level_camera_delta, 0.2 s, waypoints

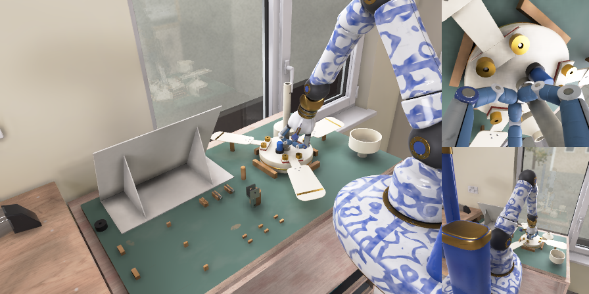R 208 624 1013, -20 94 28, -53 -35 77, 4, tips 0 -6 132, 11 6 131, -11 6 131. Base. Camera 733, -4 52 85, 100 8 0

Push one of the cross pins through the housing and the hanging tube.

R496500504506500504496t501500500i494499497m505499497 B500500500
